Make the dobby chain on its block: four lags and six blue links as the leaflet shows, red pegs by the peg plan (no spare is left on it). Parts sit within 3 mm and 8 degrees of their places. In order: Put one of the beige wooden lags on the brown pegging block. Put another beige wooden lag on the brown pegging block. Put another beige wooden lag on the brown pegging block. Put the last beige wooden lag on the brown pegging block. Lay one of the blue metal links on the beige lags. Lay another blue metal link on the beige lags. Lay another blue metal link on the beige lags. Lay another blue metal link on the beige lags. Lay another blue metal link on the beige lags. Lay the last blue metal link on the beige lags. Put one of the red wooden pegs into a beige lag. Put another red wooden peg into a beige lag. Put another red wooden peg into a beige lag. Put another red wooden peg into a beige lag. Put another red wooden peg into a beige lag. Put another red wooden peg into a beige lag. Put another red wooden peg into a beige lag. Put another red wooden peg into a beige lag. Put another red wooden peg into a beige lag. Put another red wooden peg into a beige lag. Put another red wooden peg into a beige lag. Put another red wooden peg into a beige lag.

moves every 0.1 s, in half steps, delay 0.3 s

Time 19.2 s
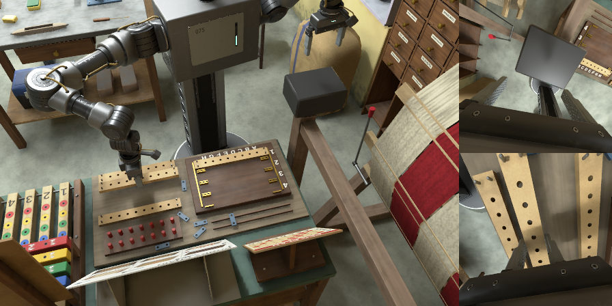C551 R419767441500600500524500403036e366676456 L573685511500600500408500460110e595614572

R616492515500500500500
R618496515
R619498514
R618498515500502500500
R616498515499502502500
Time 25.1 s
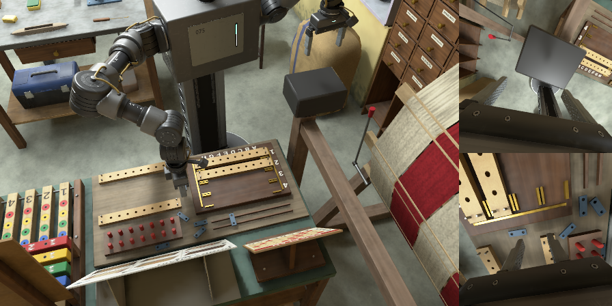C551 R450766426501600500524500403046e397669444 L574685511500600500408500460110e595614572

R432508465
R443506471e468514510
R457508478e474518507
R472512485e485518503
R486512493
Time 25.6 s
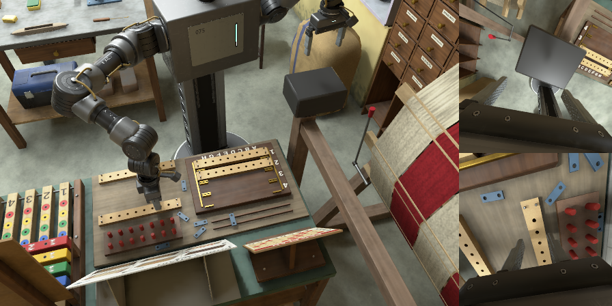C551 R431768416501600500524500403046e385672447 L574685511500600500408500460110e595614572

R495508497499498502500
hold
hold
hold
hold
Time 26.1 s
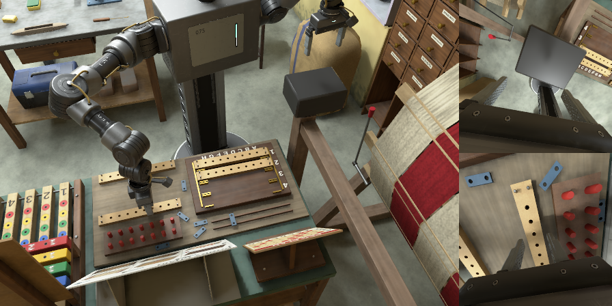C551 R427770414500600500525500403046e383675447 L574685511500600500408500460110e594614572

R494502499
R487504498
R473508495
R463512492
R462514492
R470512493
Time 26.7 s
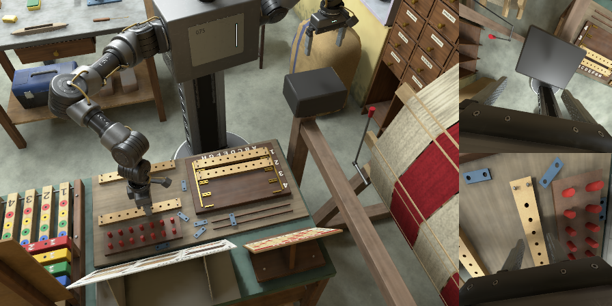C551 R425771413500600500525500403046e382675448 L574685511500600500408500460110e594614572

R484516496
R494520499
R500518500
R500512500
R500506500
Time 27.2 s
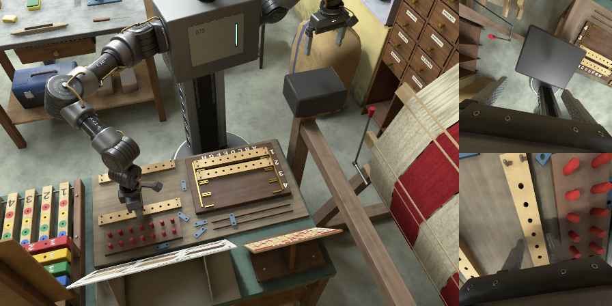C551 R419775412500600500525500403046e379678449 L574685511500600500408500460110e594614572

hold
hold
R500500500500500500481
hold
hold
hold
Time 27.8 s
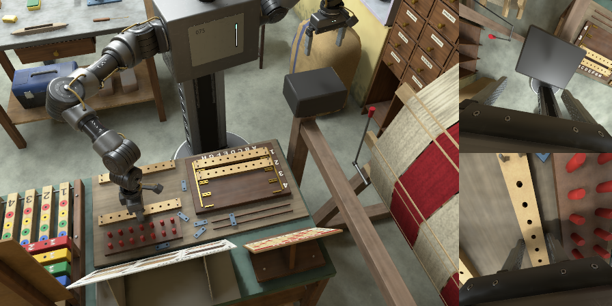C551 R419777412500600500525500403046e379678449 L574685511500600500408500460110e594614572

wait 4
R502488501
R504476502
R513464505
R527462509
R558464518
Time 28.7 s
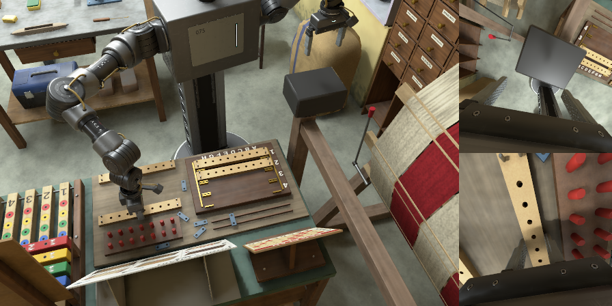C551 R419776412500600500525500403036e379677449 L574685511500600500408500460110e594614572

R587472527
R606480534
R612486535
R614490536501502503500
R614494536
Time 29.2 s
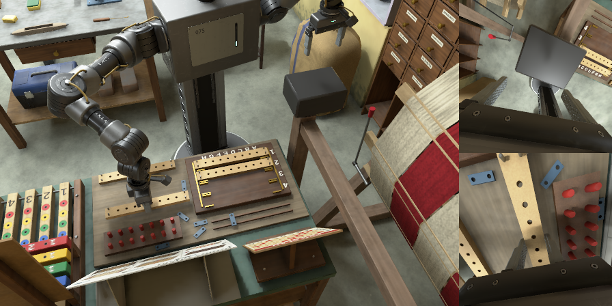C551 R431768416500600499525500403036e387674446 L573685511500600500408500460110e594614572

R616494537
R613496538
R614496536
R616496537500500500500
R614494536
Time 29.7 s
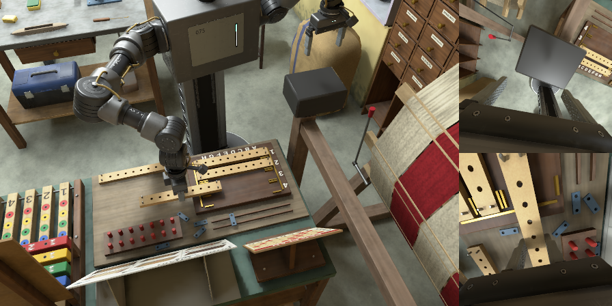C551 R459766425498600500524500403036e409673441 L574685511500600500408500460110e594614572

R610494536e610486509
R600496533e602474516
R587496527497502501500
R571496523
R560496519
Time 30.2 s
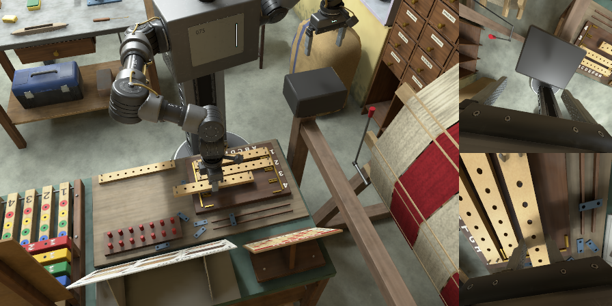C551 R486765434498600500524501403036e435671442 L574685511500600500408500460110e594614572

R542502515
R527506509
R513504505
hold
R500500500
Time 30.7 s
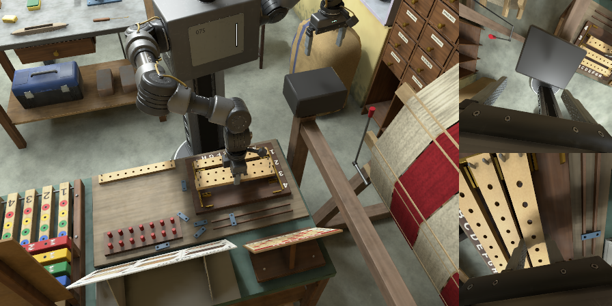C551 R502765439497600499523500403036e448671445 L574685511500600500408500460110e594614572

hold
hold
R500508500
R500516500
R498518499
R501514498
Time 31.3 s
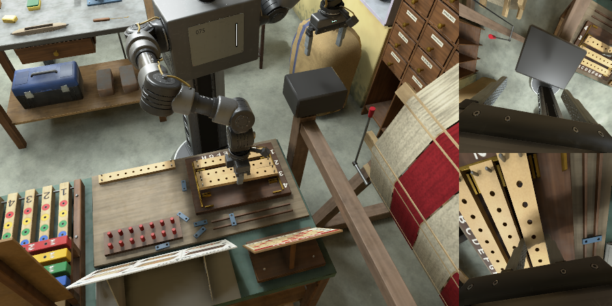C551 R503766439497600499523500403036e449672445 L574685511500600500408500460110e594614572

R503510499
R504510502
R502510501501500498500
R502512501503500495500
R500508500
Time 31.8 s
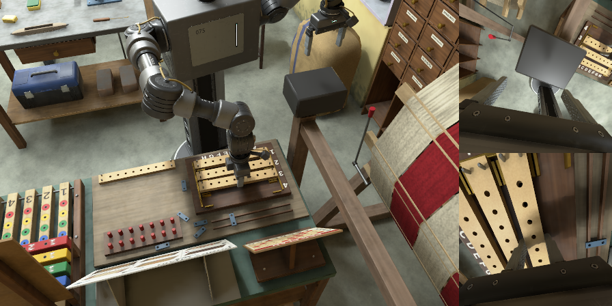C551 R503770439497600499523500403036e450674445 L574685511500600500408500460110e594614572

hold
hold
R500500500500500500514
R500500500500500500506
hold
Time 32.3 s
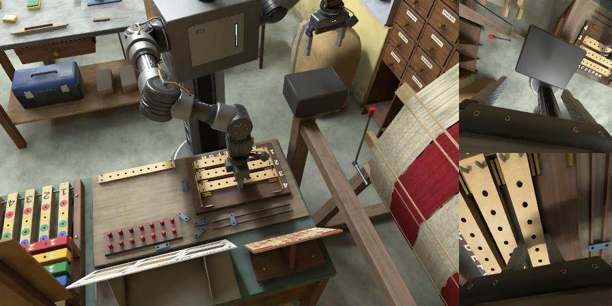C551 R503771439500600500523500403036e448676444 L574685511500600500408500460110e594614572

hold
R500498500
R500486500
R497472501
R485464503
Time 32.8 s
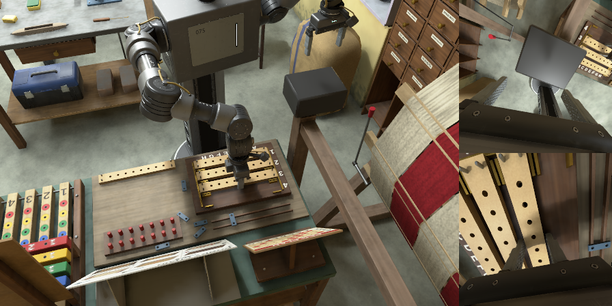C551 R503771439500600500523500403042e448676444 L574685511500600500408500460110e594614572

R467468508
R435478514
R406488521500498500504
R384496524
R380498524
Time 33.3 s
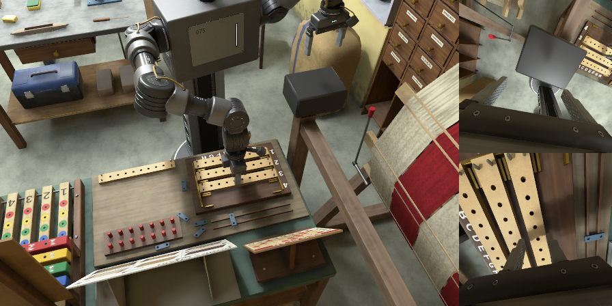C551 R497764440500600500523500403042e441671443 L574685511500600500408500460110e594614572

R384498524
R393500524e397490503
R403502522
R409504521
R399506522
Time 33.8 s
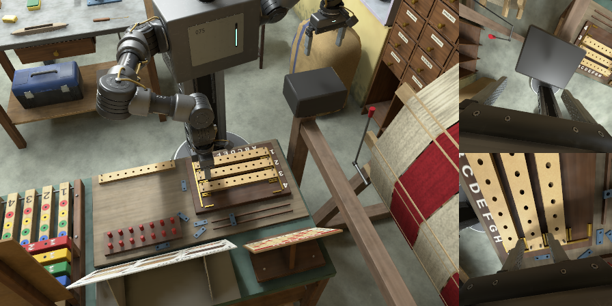C551 R467764446500600500524500403046e414669441 L574685511500600500408500460110e594614572

R387510523
R379512526
R382512525
R391512525
R403510522e401516548
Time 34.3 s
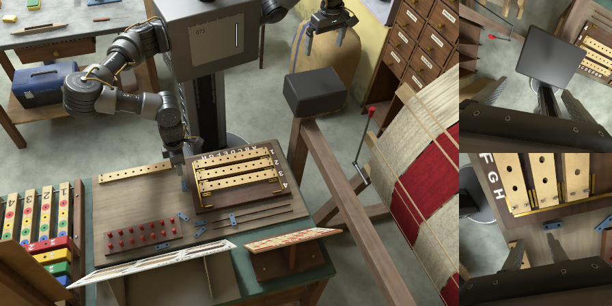C551 R444766451500600500524500403046e389671446 L574685511500600500408500460110e594614572

R418510519e418514546
R435508514500498500500e436512541
R454510510e453514530
R472512506
R487510503
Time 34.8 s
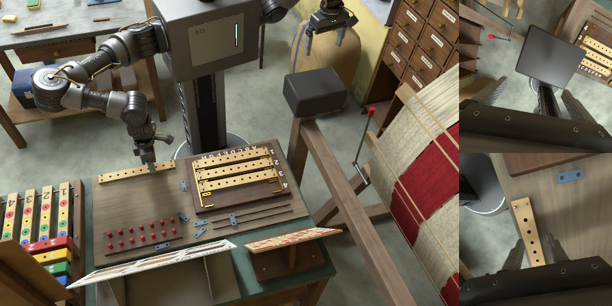C551 R421768456500600500524500403046e366676457 L574685511500600500408500460110e594615572

R496506500
hold
hold
hold
R494502499
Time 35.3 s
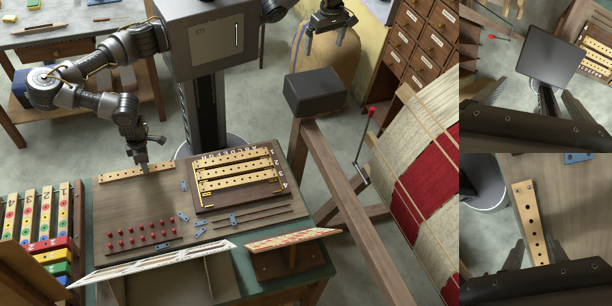C551 R418770456500600500525500403046e362678459 L574685511500600500408500460110e595614572

R486504497
R472510493
R464514491
R463516492500502500500
R471514494
R484516496
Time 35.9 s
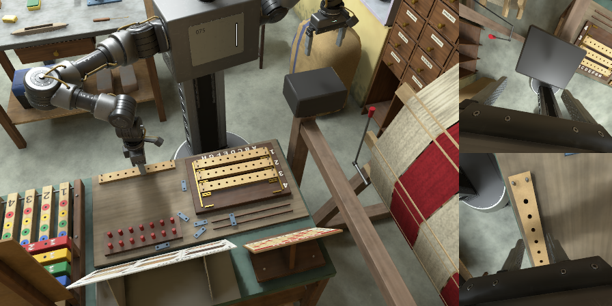C551 R413772455500600500525500403046e358680462 L574685511500600500408500460110e595614572

R495518497
R500518500
R500514500
hold
hold
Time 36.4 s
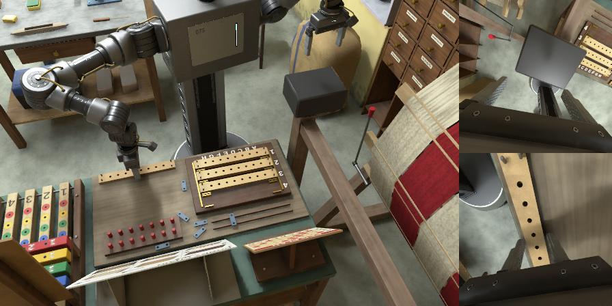C551 R409776454500600500524500403046e355682464 L574685511500600500408500460110e595614572

hold
R502500501500500500481
hold
R500500500
hold
hold
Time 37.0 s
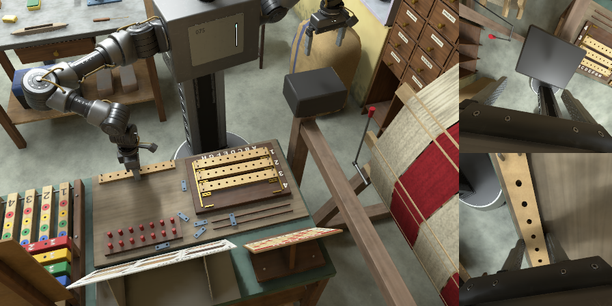C551 R409777454500600500524500403036e355683464 L574685511500600500408500460110e595614572

hold
R500488500
R503476499
R513462496
R531456491
R561452482e558456458
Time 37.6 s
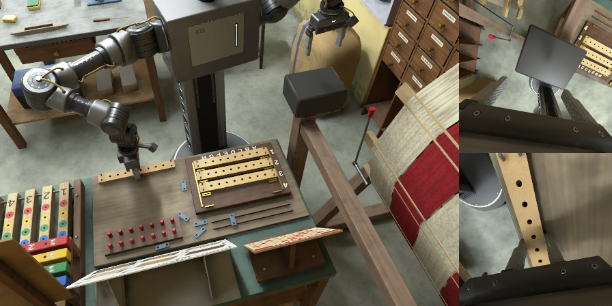C551 R409774454500600500524500403036e355682465 L574685511500600500408500460110e595614572

R591452472
R609460468501500503500
R616472467
R618484466
R619492464
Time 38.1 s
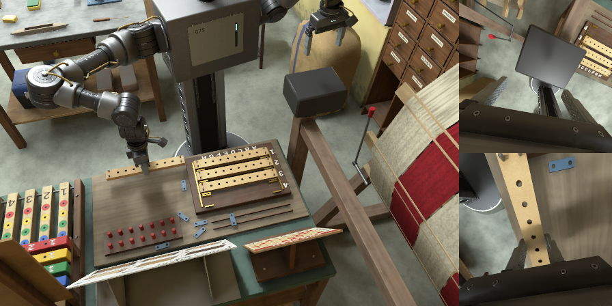C551 R425764450500600500524500403036e370673454 L574685511500600500408500460110e595614572

R622496464498500499500
R622498464e628486469
R619498464497500501500e622490477
R619498464e623496484
R621498465e624502491
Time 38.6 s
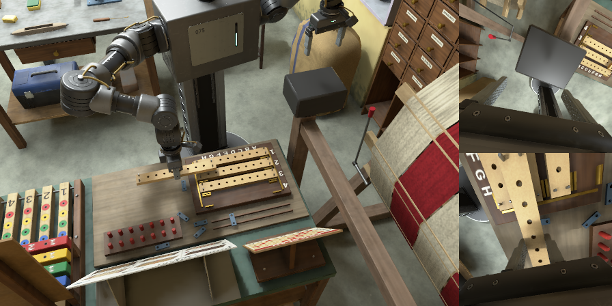C551 R457762440498600500524500403036e400669443 L574685511500600500408500460110e595614572

R619498464500500500500
R614498466
R607496467
R593498471
R580498476497500501500
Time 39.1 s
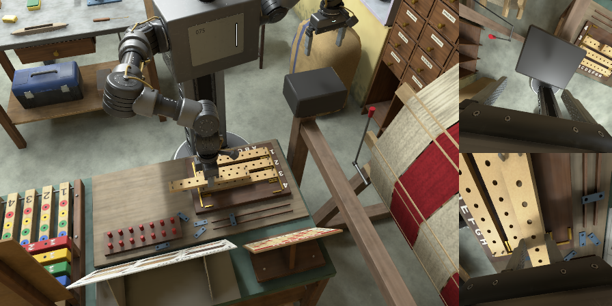C551 R486762432498600500523501403036e429669442 L574685511500600500408500460110e594614572

R564506481
R553512484
R538518488
R524518492
R512512495
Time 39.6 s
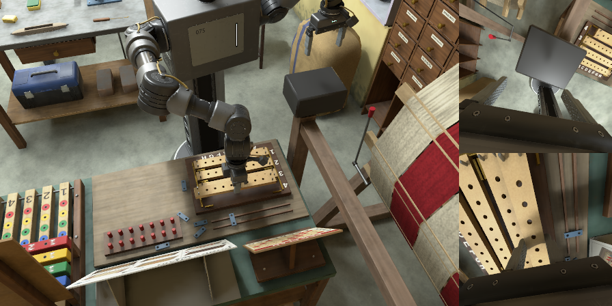C551 R503763427497600499523500403036e450671446 L574685511500600500408500460110e594614572

hold
hold
hold
hold
R499508502500502500500
R499518502
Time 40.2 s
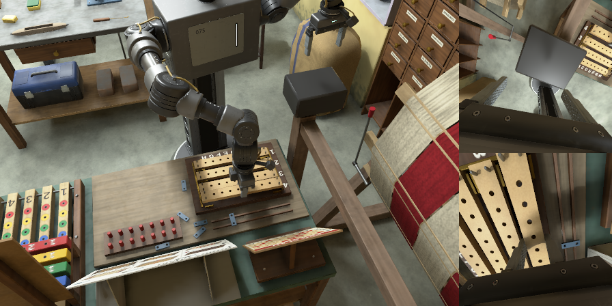C551 R506766426497600499523500403036e454674447 L574685511500600500408500460110e594614572

R497522501500502500500
R500516500
R503510499
R504508500
R502510501500500496500
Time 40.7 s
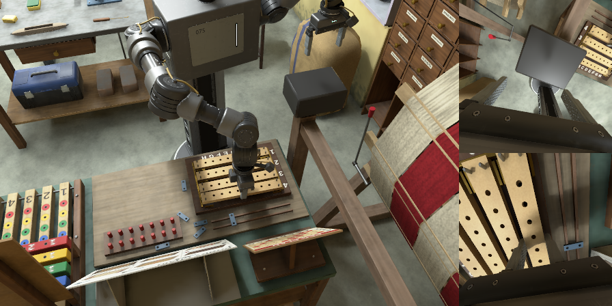C551 R505769427497600499522500402036e454676446 L574685511500600500408500460110e594614572

R500512500501502494500
R500510500
hold
hold
R500502500500500500514
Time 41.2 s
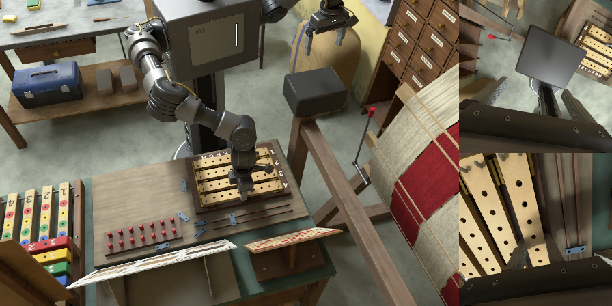C551 R506771427500600500522500403036e453678446 L573685511500600500408500460110e595614572

R500502500500500500506
hold
hold
R500496500
R500482500
